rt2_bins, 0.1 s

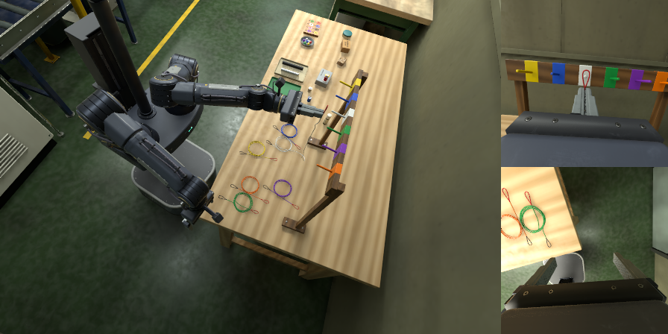R 512 -283 181, 0 0 -100, 0 -100 0, 110. L 693 162 425, 97 20 14, 20 -98 0, 1. Camera 729 -442 1080, -17 42 -89, 85 53 9

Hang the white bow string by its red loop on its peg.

0 128 128 128 128 128 128 0 134 129 127 128 128 128 255
